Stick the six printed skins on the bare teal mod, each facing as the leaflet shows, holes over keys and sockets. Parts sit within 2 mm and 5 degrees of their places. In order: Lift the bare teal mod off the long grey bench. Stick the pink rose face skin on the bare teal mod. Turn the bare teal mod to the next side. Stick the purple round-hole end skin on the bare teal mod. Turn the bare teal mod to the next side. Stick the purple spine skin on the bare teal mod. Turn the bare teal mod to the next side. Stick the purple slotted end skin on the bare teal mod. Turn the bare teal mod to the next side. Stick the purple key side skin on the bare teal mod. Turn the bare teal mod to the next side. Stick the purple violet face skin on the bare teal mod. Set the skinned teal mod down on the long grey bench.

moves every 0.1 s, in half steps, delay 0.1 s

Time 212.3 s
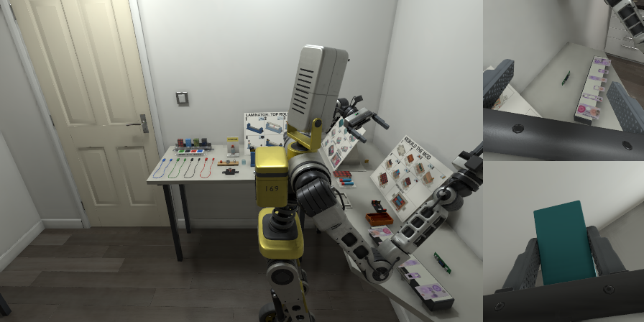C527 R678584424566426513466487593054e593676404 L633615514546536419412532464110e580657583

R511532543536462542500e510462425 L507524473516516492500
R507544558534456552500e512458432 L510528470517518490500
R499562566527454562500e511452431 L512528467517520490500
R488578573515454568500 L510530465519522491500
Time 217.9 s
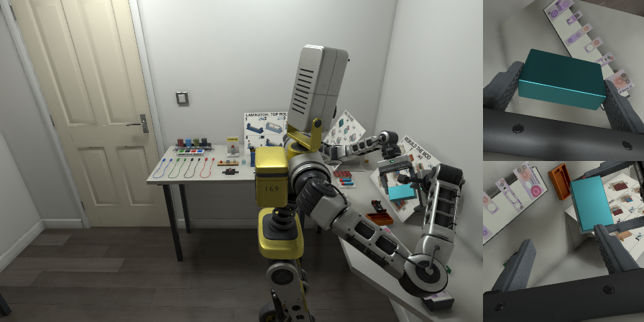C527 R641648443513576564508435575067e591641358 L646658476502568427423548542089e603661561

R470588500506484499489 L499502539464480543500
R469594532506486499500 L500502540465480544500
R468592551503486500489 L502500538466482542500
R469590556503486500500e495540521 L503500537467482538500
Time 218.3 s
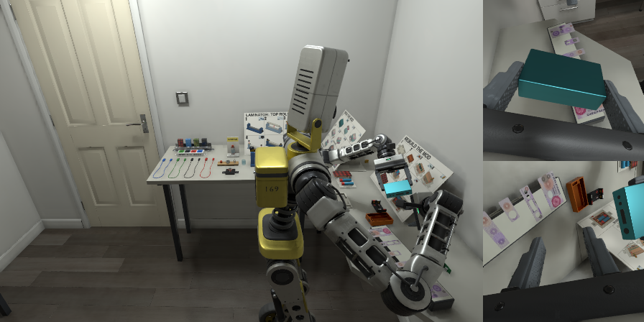C527 R636664443507573568500432573045e585648357 L646658483496550413408531522089e595666564

R470590555503488500489e493540522 L502500528472484532500
R468590554504488501500e494544525 L500500520481490523500
R475584551504490501497 L500500510491494513500
R483578547503494500500 L501500506496498505500
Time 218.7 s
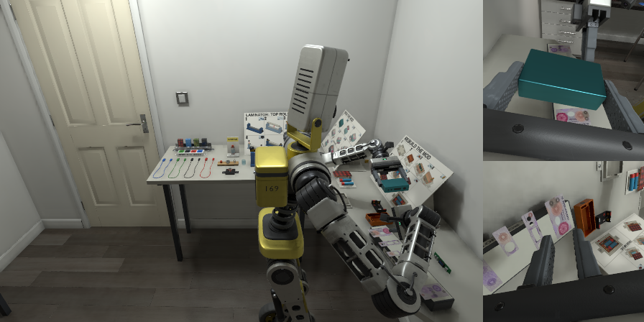C527 R628686456499571570493430571020e584659364 L646658490497530405401510506089e586671567

R492564538
R495546526
R499526514
hold
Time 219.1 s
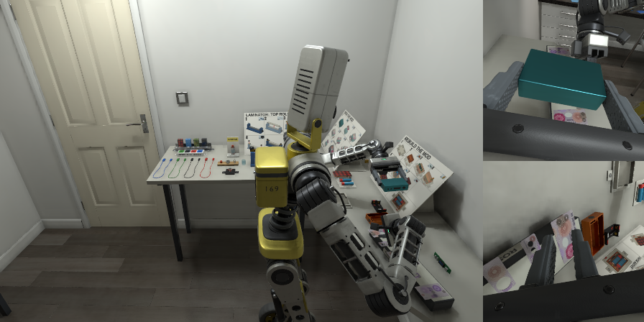C527 R627697463498570571491429570020e584664368 L646658490497529404401509506089e586671567

hold
R500500500
hold
R499508504
R499524514500498500500
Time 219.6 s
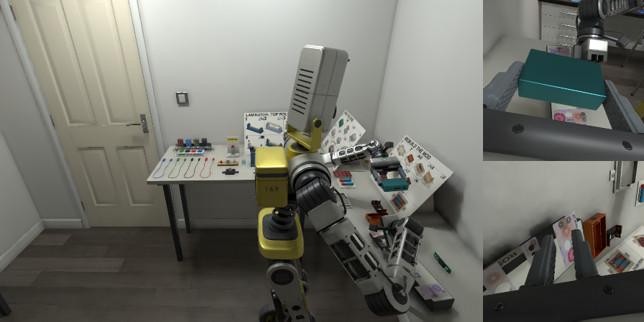C527 R627698464498570571491429570020e583665368 L646658490497529404401509506089e586671567

R498536523
R498538526
R498532526
R498526523
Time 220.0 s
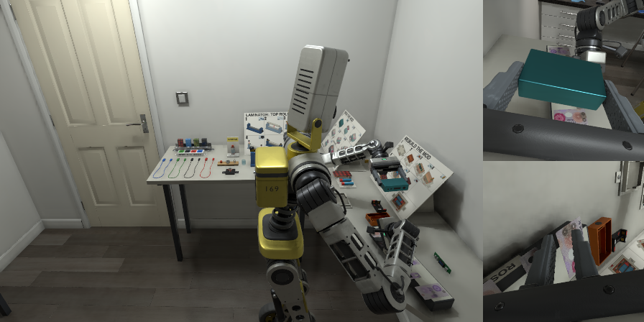C527 R627705468497570571491429570020e584668372 L646658490497529404401509506089e586671567

R498518516
R500508507
hold
hold
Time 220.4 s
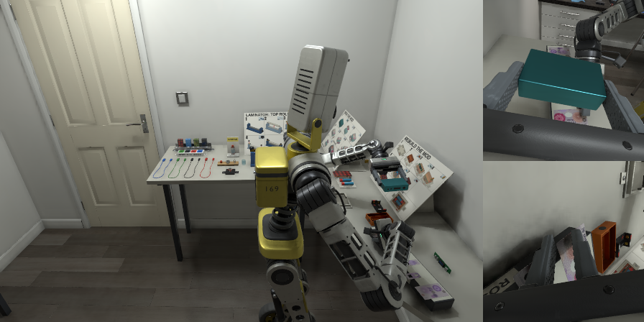C527 R626709472497570571491429570020e584670375 L646658490497529404401509506089e586671567

R500496500
R500492500500500500480
R502490501
R502490501
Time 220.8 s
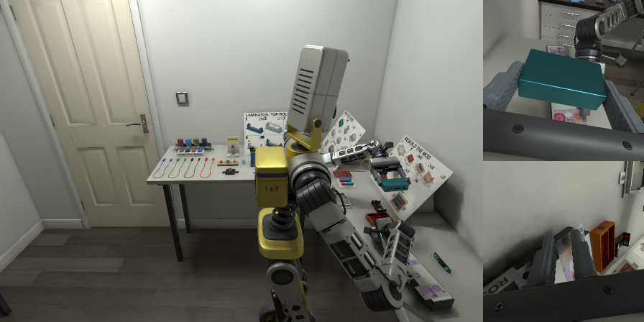C527 R626708471497571570491430570006e584670375 L646658490497529404401509506089e586671567

R502496504 L502500501
R502492504
R500484503
R503478502
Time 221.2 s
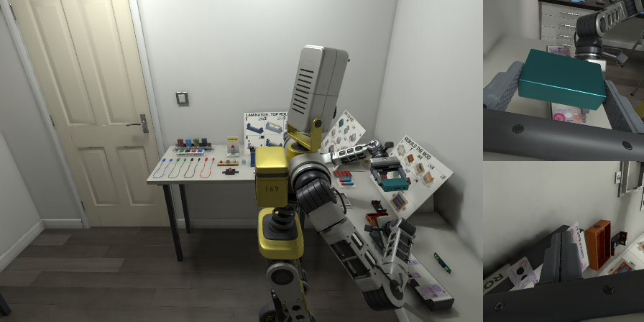C527 R627705472497570571491429570000e585669375 L647658490497529404401509506089e586671567

R508472503
R509468504
R507462500507502500500
R506452495516504502500
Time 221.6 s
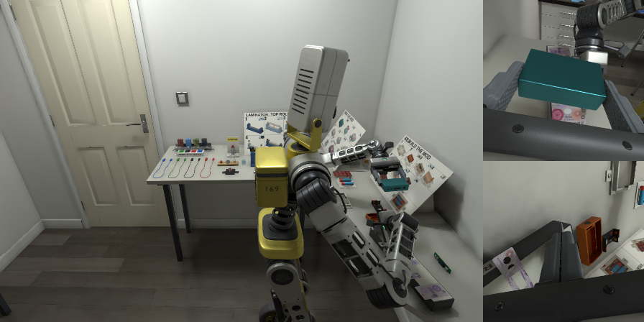C527 R628699473497570571491429570000e587668376 L647658490497529404401509506089e586671567

R507432490528508506500
R508410486536512509500
R510394483541512508500
R511386481546512509500
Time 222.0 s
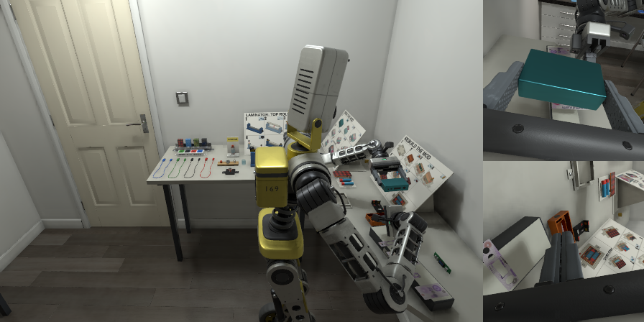C527 R630680470501550587499413550000e582667369 L647658490497529404401509506089e586671566

R511382481546514509500
R513382482546514511500
R513380485546514511500
R514384495545514513500e493506502
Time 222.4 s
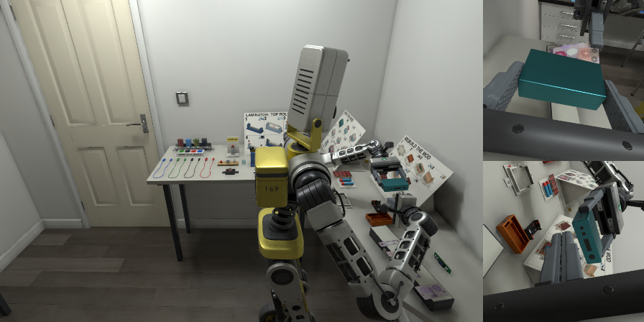C527 R632658466507523597508403522000e578667367 L647658490497529404401509506089e586671566

R514406532534510518500e519506521
R515432568523508522500e546504541
R512462585513504522500e556500549
R509484583506502519500
